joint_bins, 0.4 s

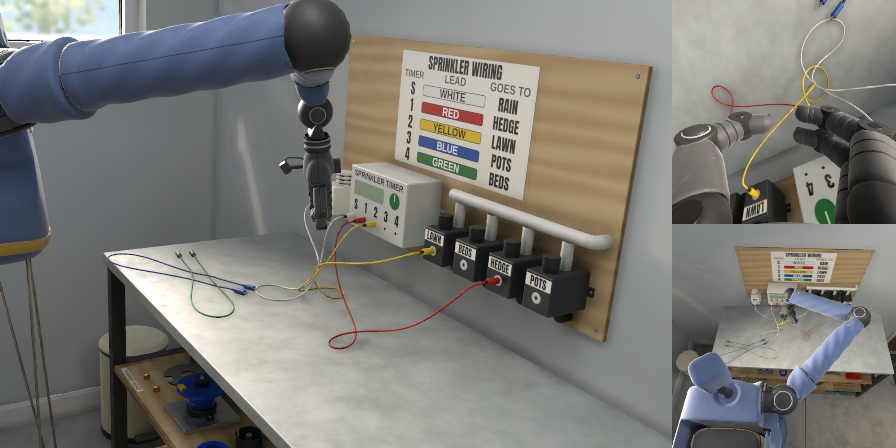R joints 111 46 -112 114 -72 3 98, 747 -244 1107, 16 5 -99, 51 85 12, 24, tips 0 -24 158, 15 22 160, -15 23 160. Torso joints 806. Base. Camera -160 -1661 1583, 53 80 -27, 84 -54 6

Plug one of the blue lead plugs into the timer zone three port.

138 88 118 136 130 137 220 41 128 128 128 128 128 128 128 128 128 128 128 128 128
